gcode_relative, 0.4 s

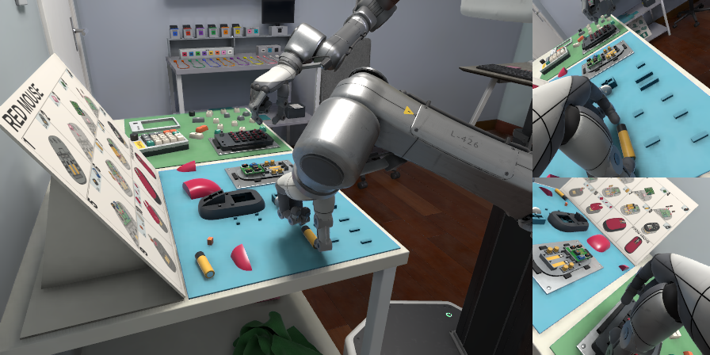R 503 -204 67, 13 12 -98, 75 64 18, 21, tips 15 25 122, 17 77 124, 7 47 81, -11 43 72. L 428 206 15, -10 -8 -99, -37 93 -3, 31, tips 14 -18 123, 16 -84 125, 7 -47 80, -10 -43 71. Base. Camera 495 720 363, 1 -90 -44, -100 -1 0

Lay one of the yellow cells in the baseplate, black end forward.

T1 G91 G1 X0.0 Y0.0 Z0.0 A0.0 B0.0 C0.0 S20.5
T2 G91 G1 X0.3 Y0.6 Z-4.2 A0.0 B0.0 C0.2 S30.8
